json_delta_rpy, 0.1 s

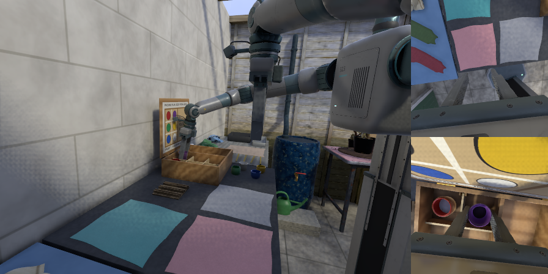R 742 -391 81, 17 -5 -98, -27 -96 0, 53. L 481 220 329, 0 0 -100, -27 -96 0, 59. Base. Camera 597 725 409, 2 -98 -19, -100 -3 4

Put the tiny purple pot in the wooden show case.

{"right": {"position": {"x": 0.1, "y": -0.2, "z": -2.8}, "grip": 0.38}}
